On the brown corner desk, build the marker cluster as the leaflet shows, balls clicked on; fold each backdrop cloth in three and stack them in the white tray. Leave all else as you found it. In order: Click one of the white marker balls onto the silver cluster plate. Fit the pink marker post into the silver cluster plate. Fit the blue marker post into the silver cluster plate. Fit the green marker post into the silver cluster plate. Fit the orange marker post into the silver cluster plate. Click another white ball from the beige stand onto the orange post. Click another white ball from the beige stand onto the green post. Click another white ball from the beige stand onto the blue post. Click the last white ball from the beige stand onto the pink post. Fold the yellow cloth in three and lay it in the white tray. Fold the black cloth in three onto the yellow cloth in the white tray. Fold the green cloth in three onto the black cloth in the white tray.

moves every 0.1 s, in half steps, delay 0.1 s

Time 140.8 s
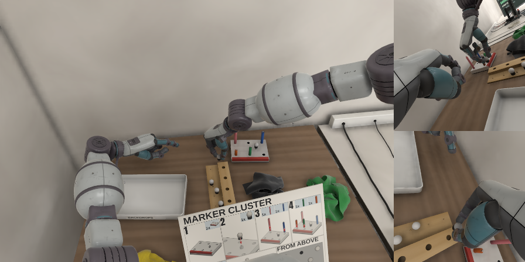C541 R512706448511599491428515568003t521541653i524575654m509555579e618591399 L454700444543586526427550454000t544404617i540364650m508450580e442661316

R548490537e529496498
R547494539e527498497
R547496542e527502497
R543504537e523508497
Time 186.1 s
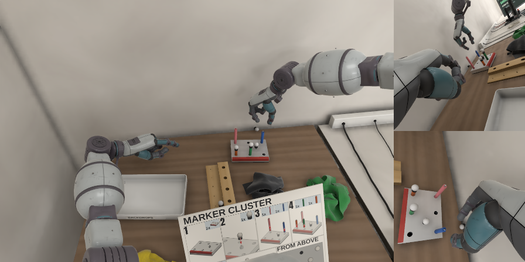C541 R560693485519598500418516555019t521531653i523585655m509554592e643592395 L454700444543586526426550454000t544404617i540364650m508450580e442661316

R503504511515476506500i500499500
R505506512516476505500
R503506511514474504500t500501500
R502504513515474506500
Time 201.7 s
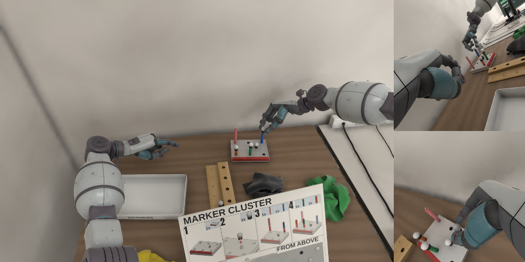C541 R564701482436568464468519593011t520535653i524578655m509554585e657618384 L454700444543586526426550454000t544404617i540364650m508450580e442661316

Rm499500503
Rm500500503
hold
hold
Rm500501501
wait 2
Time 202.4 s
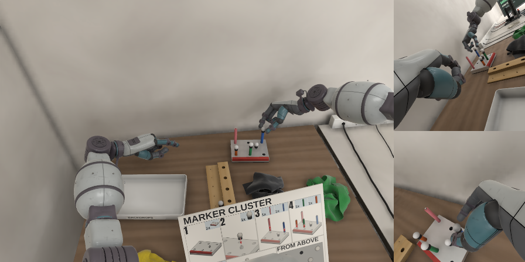C541 R564701482436568464468519593016t521533653i523583655m509555593e657618384 L454700444543586526426550454000t544404617i540364650m508450580e442661316

hold
R498498499502498497500
R498498499507496492500
R496496500511492485500
R495496497515490483500
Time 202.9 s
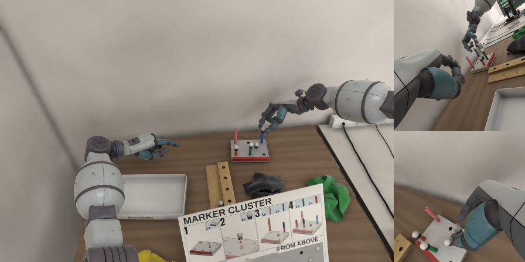C541 R564701482439571465467517593016t521533653i523583655m509555593e657617385 L454700444543586526426550454000t544404617i540364650m508450580e442661316

R492494498516488481500
R495496497517488480500
R495496497517488480500
R495496497517490480500e494454515
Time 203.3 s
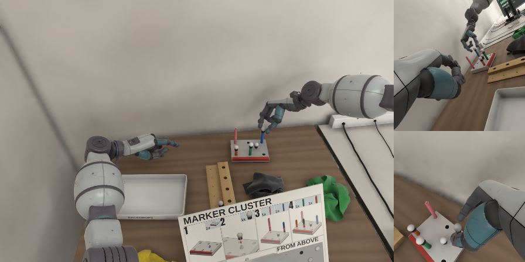C541 R563701482450581468462513592016t521533653i523583655m509555593e657611386 L454700444543586526426550454000t544404617i540364650m508450580e442661316

R495496497515490479500
R494494499515488479500
R492496498517488480500
R495496497517488480500
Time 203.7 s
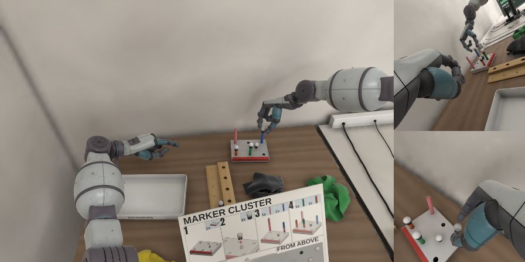C541 R562700481467591476456508589016t521533653i523583655m509555593e655603389 L454700444543586526426550454000t544404617i540364650m508450580e442661316

R495496497517488480500
R495496497515490479500
R493498496515490479500
R493496496517488480500
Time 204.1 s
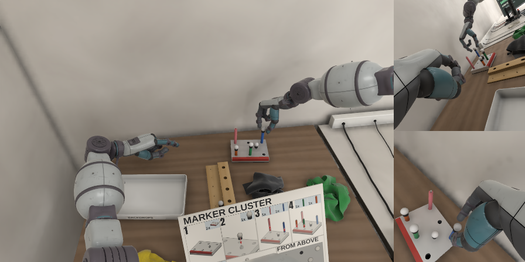C541 R562700481482597485450504586016t521533653i523583655m509555593e652594392 L454700444543587526426550454000t544404617i540364650m508450580e442661316

R495498497517488480500e481466509
R493498496517488480500e487482506
R495498497513492482500e492494502
R496496500510494487500
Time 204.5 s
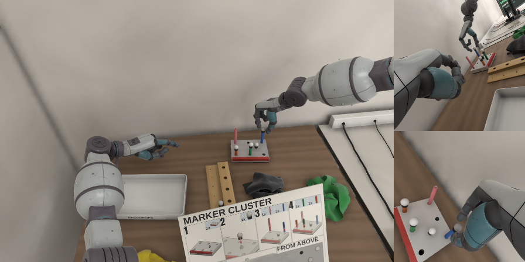C541 R561700480497600495443502582016t521533653i523583655m509555593e648587393 L454700444543587526426550454000t544404617i540364650m508450580e442661316

hold
hold
hold
hold
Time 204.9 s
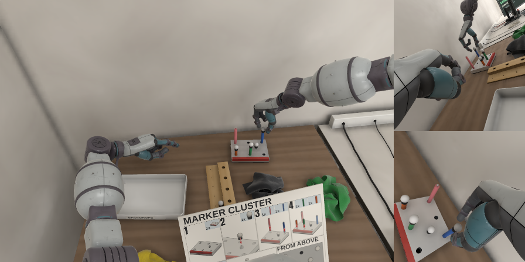C541 R561700480501600498442502581016t521533653i523583655m509555593e647586394 L454700444543587526426550454000t544404617i540364650m508450580e442661316

hold
hold
R500502500t500502500i499498499e508510498
R503504499i500497499e511516497
Rt500504500i500494500e509514496
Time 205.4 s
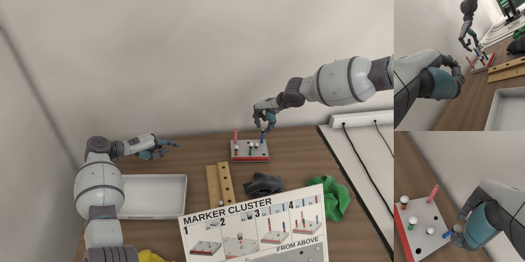C541 R561700480501600498442502581016t521533653i523583655m509555593e648587393 L454700444543586526426550454000t544404617i540364650m508450580e442661316

Rt500504500i500496500
Rt500504500i500496500
Rt500504500i501495500
R500502500t500504500
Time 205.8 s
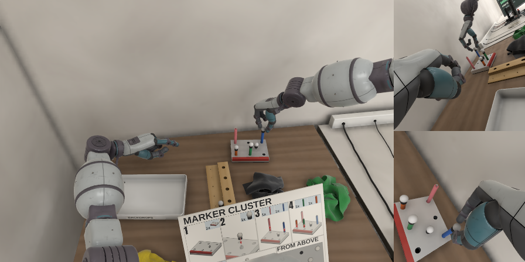C541 R561700480501600498442502581008t521538653i523578655m509555593e649588393 L454700444543586526426550454000t544404617i540364650m508450580e442661316

Rt500499500i500499500
Rt500504499i500497499m500500499
Rt501508497i501492497m500499496
Rt502512497i502490497
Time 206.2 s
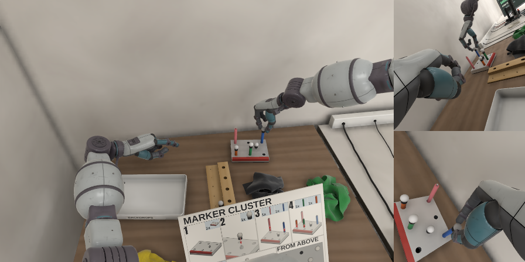C541 R561700480501600498442502581006t521538653i524575655m509555592e649589393 L454700444543586526426550454000t544404617i540364650m508450580e442661316

Rm500500496
Rt501511497i501490497m500500496
Rm500500496
Rm500500496
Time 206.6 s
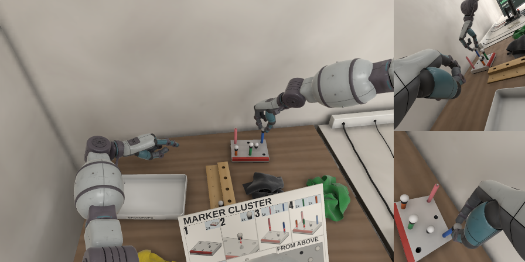C541 R561700480501600498442502581003t522540653i524575655m509554588e649589393 L454700444543586526426550454000t544404617i540364650m508450580e442661316

Rm500500496
hold
Rm500500496
Rt502513497i502486496m500501497
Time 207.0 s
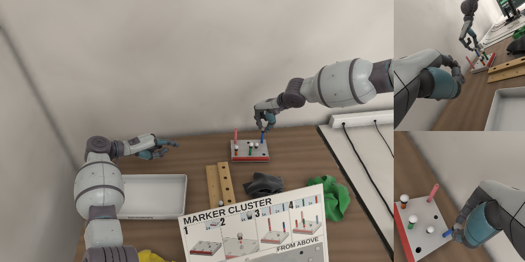C541 R561700480501600498442502581003t521541653i524574655m509554582e649589393 L454700444543586526426550454000t544404617i540364650m508450580e442661316

Rt503522493i504478492m500501499
R500502500t504528490i505472489m500501500
R500504500t503529489i505471488m500501499
R500508500t504529489
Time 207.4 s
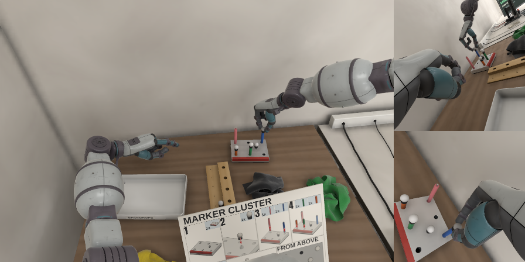C541 R561701480501600498442502581003t521541653i525574655m509555580e649589393 L454700444543586526426550454000t544404617i540364650m508450580e442661316

R500510500
R500512500t507529489
hold
R503512499
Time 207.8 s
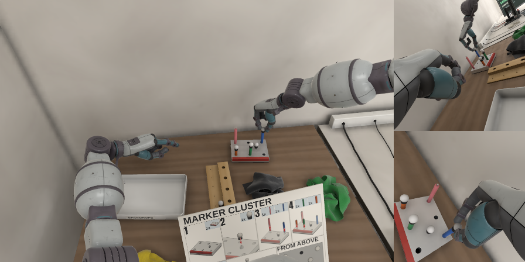C541 R561701480501600499442501581002t518542652i529572655m509556579e649589393 L454700444543586526426550454000t544404617i540364650m508450580e442661316

Rt510528489
hold
Rt511528489
R501516498
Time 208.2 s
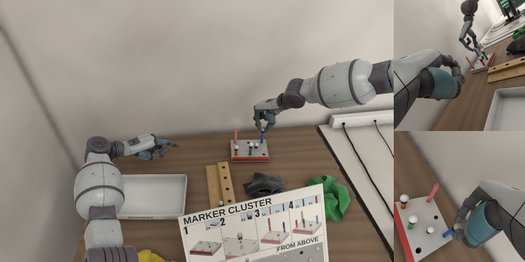C541 R561701480501600499442501581001t517543652i529573655m509556579e649589393 L454700444543586526426550454000t544404617i540364650m508450580e442661316

R501518498t512528490
R503522499
R503524499
R503524499t506528490
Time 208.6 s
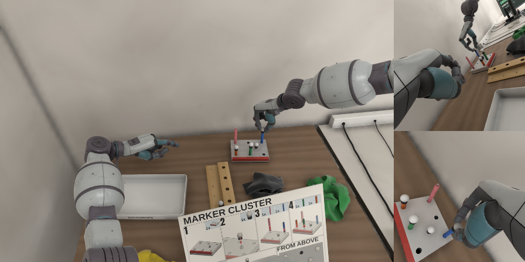C541 R561701480500600499442501581001t518542652i529573655m509556579e649590393 L454700444543586527426550455000t544404617i540364650m508450580e442661316

hold
hold
hold
hold
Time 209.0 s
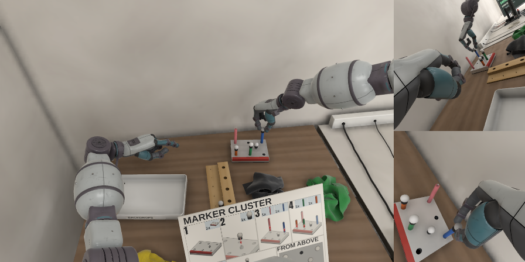C541 R561701480500600499442501581001t516543652i529573655m509556579e648590393 L454700444543586526426550454000t544404617i540364650m508450580e442661316

R505518499t509525492i500474489
R505512499t508521493i499478491
R504506500t509518494i499481492
R502502501t509517495i500483493
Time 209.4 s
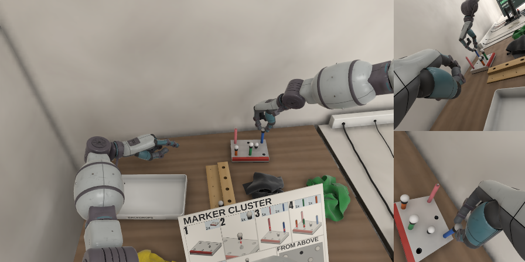C541 R561701480500600499442501581001t514543652i527572655m509556579e649590393 L454700444543586526426550454000t544404617i540364650m508450580e442661316

R502496501t510516496i502485495
R500492500t509516496i501486495
Rt508516496i502487496
Rt505516496
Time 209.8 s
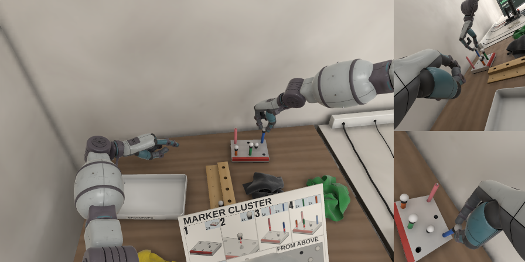C541 R561700480501600498442502581003t516540653i525572654m509556579e650589393 L454700444543587526426550454000t544404617i540364650m508450580e442661316

Rt503515496
R500502500
hold
hold
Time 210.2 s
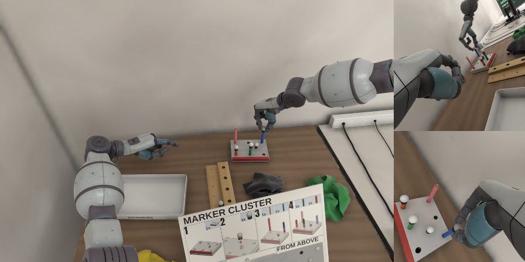C541 R561700480501600498442502581003t517541653i525573655m509556579e650589393 L454700444543586527426550455000t544404617i540364650m508450580e442661316

Rt502514496i501487495
hold
R498504499t502514496
R498506499
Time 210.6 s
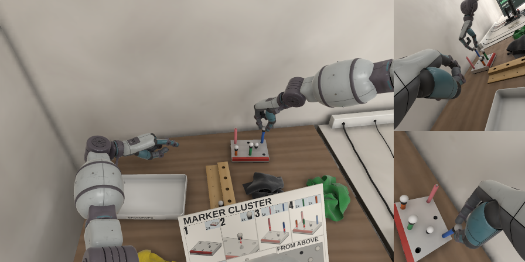C541 R561700480501600498442502581003t516541652i525573655m509556579e650589393 L454700444543586527426550455000t544404617i540364650m508450580e442661316

R498510499
R501510498
hold
Rt502513497
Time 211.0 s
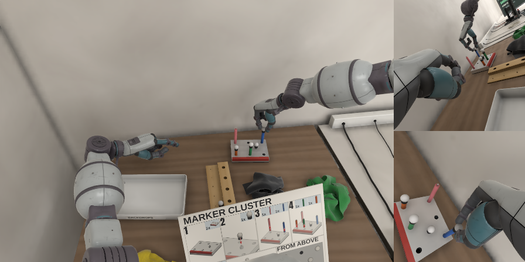C541 R561701480501600498442502581003t515541652i525573654m509556579e649590393 L454700444543586526426550454000t544404617i540364650m508450580e442661316

R500504500
hold
hold
Rt502507498i501493498e496494502
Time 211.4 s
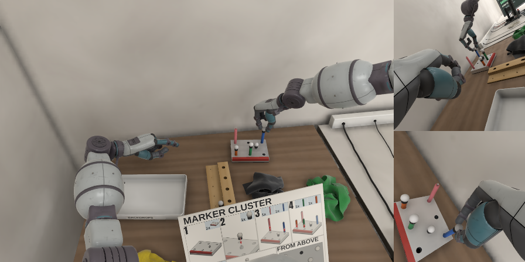C541 R561701480501600498442502581003t514541652i525573654m509556579e649590393 L454700444543586526426550454000t544404617i540364650m508450580e442661316

R500502500t501500500i500500501
Rt501499500i500501500
hold
Rt501499500i500501499
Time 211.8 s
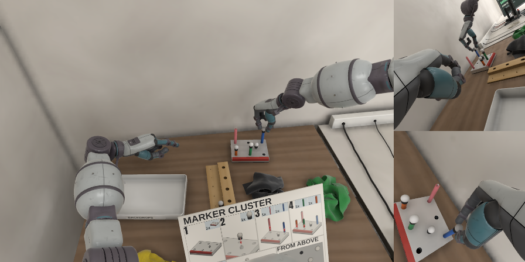C541 R561701480501600498442502581005t513540652i525574655m509556579e649589393 L454700444543587526426550454000t544404617i540364650m508450580e442661316

hold
Rt501495500i499505500m500500501
Rt504493500i498508500m500499506
Rt506495500m500500507
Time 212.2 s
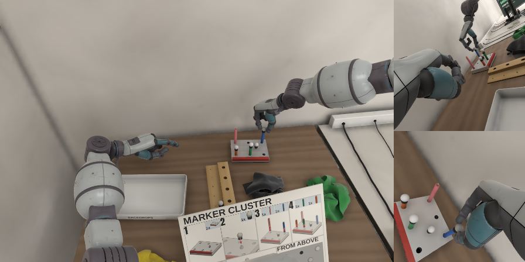C541 R561701480501600498442502581007t514538653i525575654m509556579e649589393 L454700444543586526426550454000t544404617i540364650m508450580e442661316

Rt505499501m500499505
Rt503501501i500500501m500500503
Rt502501500m500500503
Ri500499500
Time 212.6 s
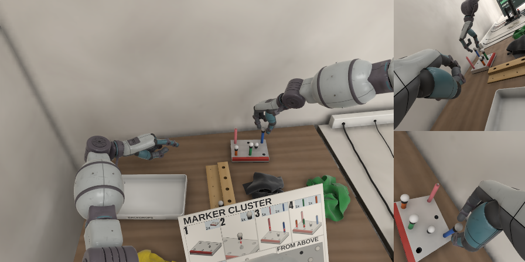C541 R561701480501600498442502581015t520533653i523583655m509555586e649589393 L454700444543586526426550454000t544404617i540364650m508450580e442661316

Rt501500500m500500503
Rm499500503
hold
Rm500500502
Rm500500502
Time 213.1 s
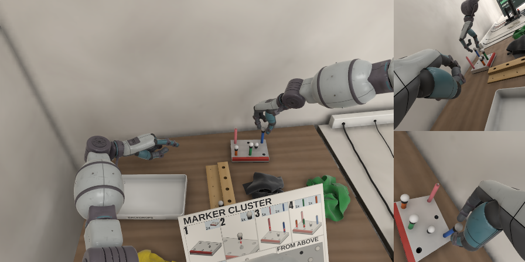C541 R561701480501600498442502581014t521534653i523582655m508555590e649589393 L454700444543586526426550454000t544404617i540364650m508450580e442661316

hold
R500492500m500499502
R500478500
R498462496
R492454486
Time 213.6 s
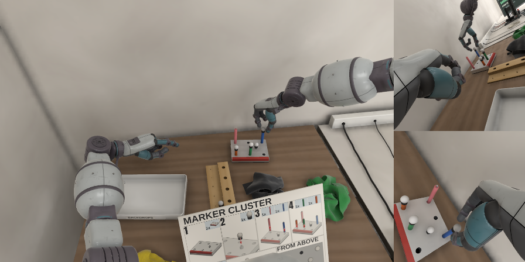C541 R561699480501600498442502581014t521534653i523582655m509554593e649588393 L454700444543586526426550454000t544404617i540364650m508450580e442661316

R481458473
R469476454e505474499
R462492443e500482500
R458498438
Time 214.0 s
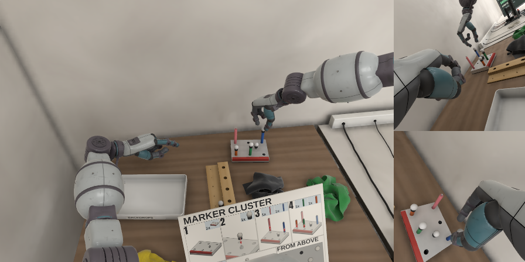C541 R556691473501600499442501581014t521534653i523582655m509554593e652583392 L454700444543586526426550454000t544404617i540364650m508450580e442661316

R458500438
R457502435
R457502435
R455500434e494502503
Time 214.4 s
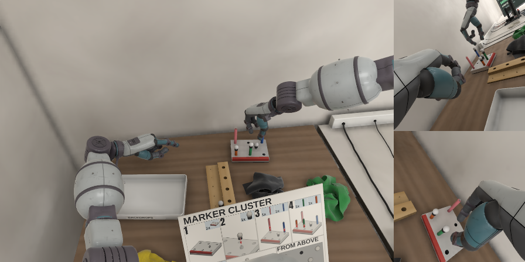C541 R548691460501600499442502581014t521534653i523582655m509554593e652582392 L454700444543586526426550454000t544404617i540364650m508450580e442661316

R457504435498498499500e488500505
R456506437497496498500e483502506
R458510438496494495500e474504508
R458516438492492493500e466502510
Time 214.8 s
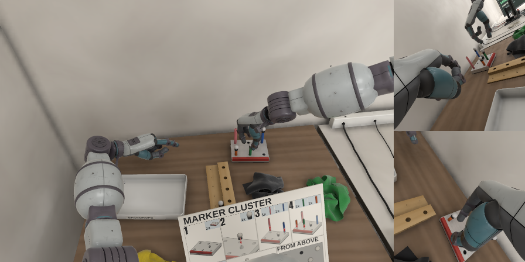C541 R539692447502600497441503580014t521534653i523582655m509554593e651583393 L454700444543586526426550454000t544404617i540364650m508450580e442661316

R457520440491492492500e460500513
R457522440491492492500e455500513
R455522439491490492500e453502512
R458518441491490492500e454502510
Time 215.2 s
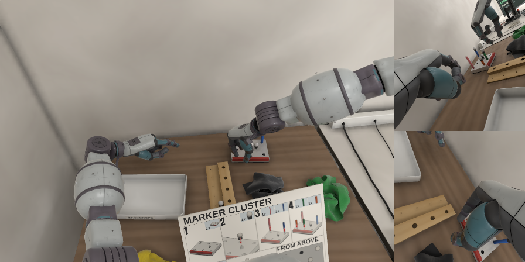C541 R530697434508599492436511576014t521534653i523582655m509554593e643584395 L454700444543587526426550454000t544404617i540364650m508450580e442661316

R458520438491490492500e452504511
R458524438491490492500e450506510
R457522440491490492500e448506509
R457520440491490492500e447506508
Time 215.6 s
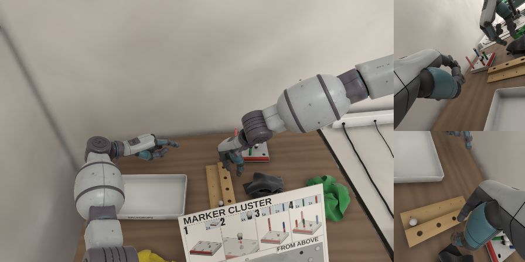C541 R522701421514598487432519571014t521534653i523582655m509554593e633585397 L454700444543587526426550454000t544404617i540364650m508450580e442661316

R458524438491490492500e445510507
R458522438491490492500
R461524447492492493500
R468536456494494494500
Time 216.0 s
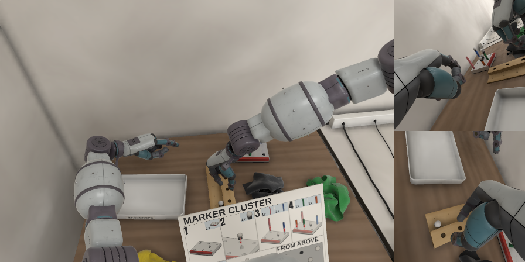C541 R513705408521596482428528564014t521534653i523582655m509554593e622586399 L454700444543586527426550455000t544404617i540364650m508450580e442661316

R481542470496496495500
R492540486e477524500
R498530496e488514500
hold
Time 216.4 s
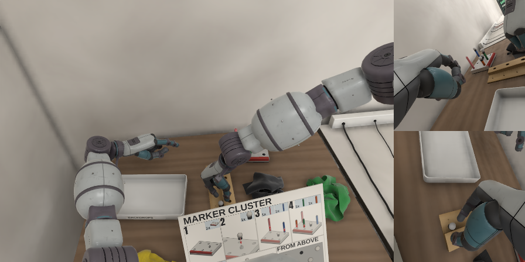C541 R510713403524595480428531562014t521534653i523582655m509554593e614592399 L454700444543587526426550454000t544404617i540364650m508450580e442661316

hold
hold
hold
R499506502
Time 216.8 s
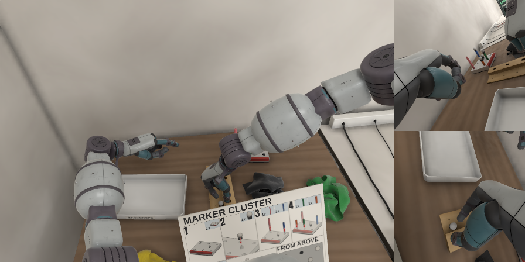C541 R510714403524595480428531562014t521534653i523582655m509554593e614592399 L454700444543586526426550454000t544404617i540364650m508450580e442661316

R499510502
R500516500
R498520499t500501500
R498522499
